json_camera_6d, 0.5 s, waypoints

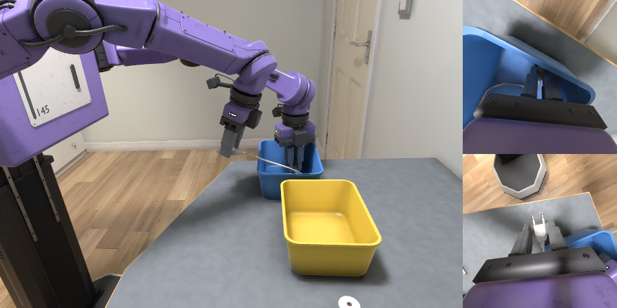R -5 -15 732, -25 81 53, 40 -41 82, 34. L 171 33 832, 6 90 42, 98 -14 15, 15. Camera 412, -6 -90 -42
{"right": {"position": [-0.005, -0.015, 0.732], "rotation": [-0.881, -0.417, 0.223, 0.401, -0.408, 0.820], "gripper": 0.034}, "left": {"position": [0.171, 0.033, 0.832], "rotation": [-0.196, -0.403, 0.894, 0.979, -0.137, 0.153], "gripper": 0.015}}

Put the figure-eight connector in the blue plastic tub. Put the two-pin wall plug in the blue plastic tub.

{"right": {"position": [-0.005, -0.015, 0.732], "rotation": [-0.881, -0.417, 0.223, 0.401, -0.409, 0.820], "gripper": 0.024}, "left": {"position": [0.171, 0.026, 0.830], "rotation": [-0.197, -0.403, 0.894, 0.979, -0.137, 0.154], "gripper": 0.028}}
